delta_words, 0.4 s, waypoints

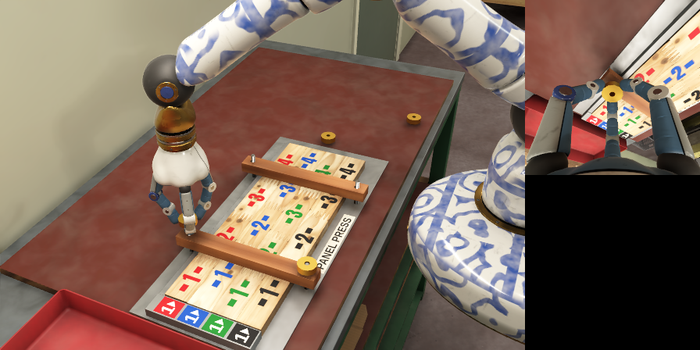R -145 633 772, 0 100 0, 96 0 -28, 27, tips 0 -21 147, 18 10 146, -19 11 146. Base. Camera 722, -2 58 81, 100 3 0

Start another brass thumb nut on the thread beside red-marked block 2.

R down 8 tipaway 0 close 15t500507498i493493497m505497498 B500500500
